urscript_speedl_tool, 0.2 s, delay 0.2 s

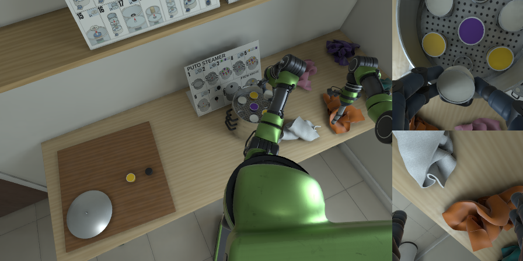R 614 951 565, 1 100 7, 21 -7 97, 126, tips 0 -75 146, 12 74 147, -12 74 147. L 298 893 608, 5 99 -11, -50 12 86, 33, tips 0 25 145, 12 -25 146, -12 -24 146. Base. Camera 1131, -4 90 43, 100 5 0

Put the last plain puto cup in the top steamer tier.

speedl(in_tool([0.000, 0.000, 0.000, 0.00, 0.00, 0.00]), a=5) # right
rq_move(0) # right
set_thumb([0.000, 0.000, 0.000]) # right
set_index([0.000, 0.000, 0.000]) # right
set_middle([0.000, 0.000, 0.000]) # right
speedl(in_tool([0.000, -0.002, -0.003, 0.01, -0.02, 0.01]), a=5) # left
rq_move(219) # left
set_thumb([0.000, 0.000, 0.000]) # left
set_index([0.000, 0.000, 0.000]) # left
set_middle([0.000, 0.000, 0.000]) # left
set_base([0.000, 0.000, 0.00])
